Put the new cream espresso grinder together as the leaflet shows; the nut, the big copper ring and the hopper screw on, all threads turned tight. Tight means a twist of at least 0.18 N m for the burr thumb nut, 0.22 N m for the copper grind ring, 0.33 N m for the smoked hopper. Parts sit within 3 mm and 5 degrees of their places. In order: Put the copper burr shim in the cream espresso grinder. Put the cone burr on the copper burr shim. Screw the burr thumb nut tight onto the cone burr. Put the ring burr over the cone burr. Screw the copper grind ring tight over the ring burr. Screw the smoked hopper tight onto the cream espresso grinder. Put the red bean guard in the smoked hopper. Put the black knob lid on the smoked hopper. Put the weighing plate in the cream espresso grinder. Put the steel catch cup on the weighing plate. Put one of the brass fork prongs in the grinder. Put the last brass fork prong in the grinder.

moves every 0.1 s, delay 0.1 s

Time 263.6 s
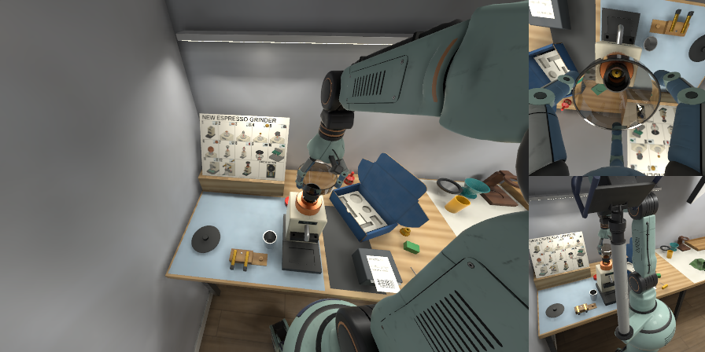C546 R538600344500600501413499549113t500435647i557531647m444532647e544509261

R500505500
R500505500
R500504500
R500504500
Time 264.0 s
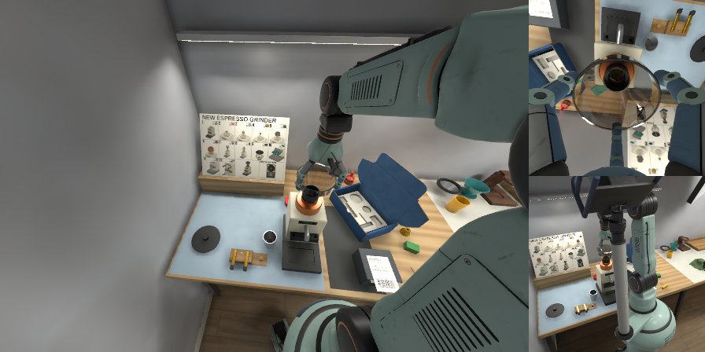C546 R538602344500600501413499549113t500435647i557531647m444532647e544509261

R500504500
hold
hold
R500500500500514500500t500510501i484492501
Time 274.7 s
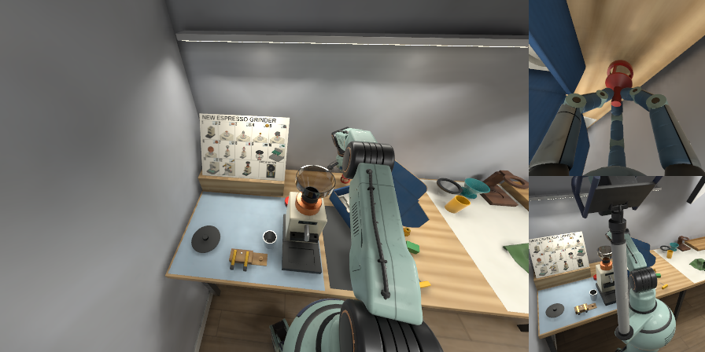C546 R608670418542591503513490599009t500486647i512508647m491505646e563577338

R466504496
R470507496
R480508497
R489507499
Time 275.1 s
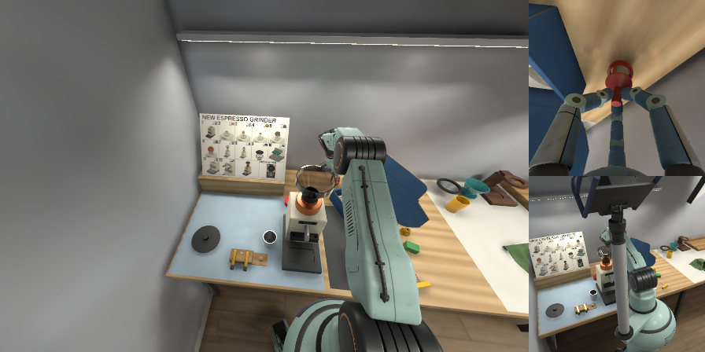C546 R595672416542590503513491599009t500486647i512508647m491505646e557574338

Ri491491494
hold
Ri490490493m509494494
Rt500510495i488489492m510493494
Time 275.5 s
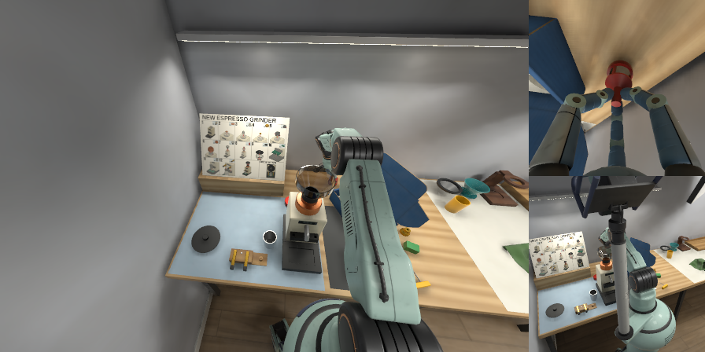C546 R594673416542591503513491599009t500487647i512507647m491505646e556575339

Rt500508496i490492494m508494495
Rt500503499i497497499m503498499
R502501500500500501500t500499500i501501500m499501500
R504501500500500503500t500497500i503502500m497502500
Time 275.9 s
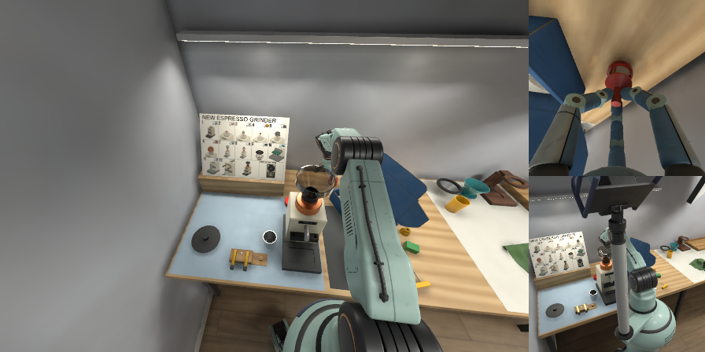C546 R594673416542591503513491599011t500486647i512508647m490506647e557575339

R506501500499500506500t500495500i505502500m496503500
R507500501499500510500t500491500i508503500m491505500
R506499501499500513500t500495500i505502500
R504499500499500514500m495503500
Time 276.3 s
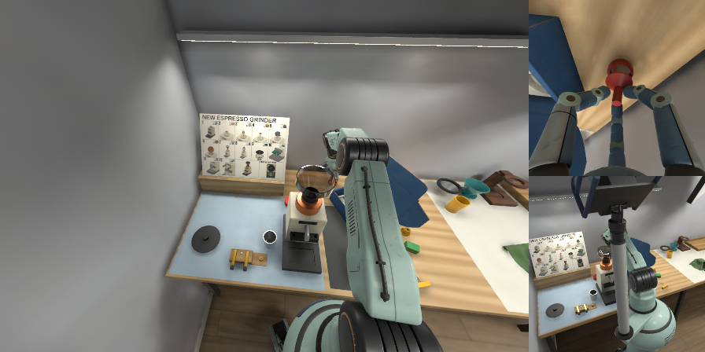C546 R596673416529596502514494599026t500478647i519511647m483510646e562576338

R503500500499500515500m498501500
R503500500499500515500
R503500500499500514500
R502500500499500512500
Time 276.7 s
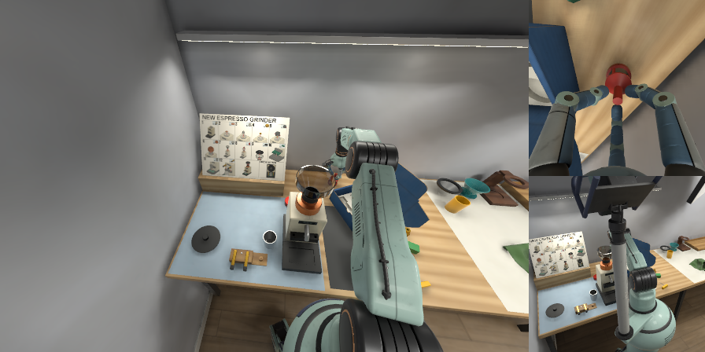C546 R597673416508600500515498599028t500478647i519511647m481511646e569580338

R501500500499500509500
R501500500500500505500
hold
R500500500
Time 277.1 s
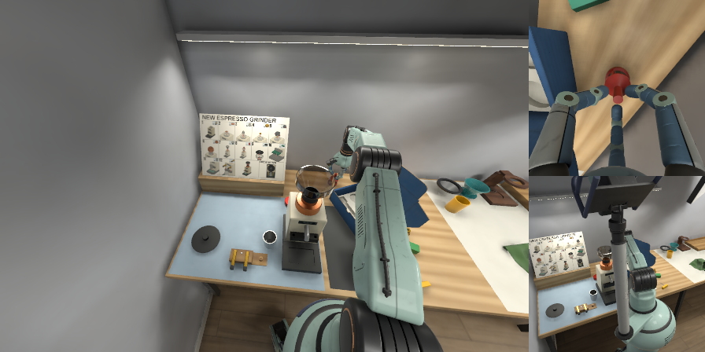C546 R597673416499600500515500599028t500478647i519511647m481511646e572583338

hold
Rt500506500i495497500m504498500
R498499500
R496498500t500506500i495497500m504498500
R496499500t500506500i494497499m504497500
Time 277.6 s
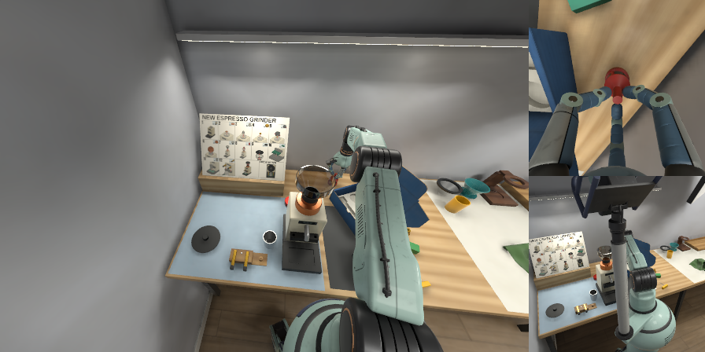C546 R596673416499600500515500599018t500484647i515509647m484509647e571583338

Rt500505500i495497500m504497500
R500500500t500506500i495497500m504497500
Rt500500499i500500499m504498500
Rt500503498i496497497m503499498
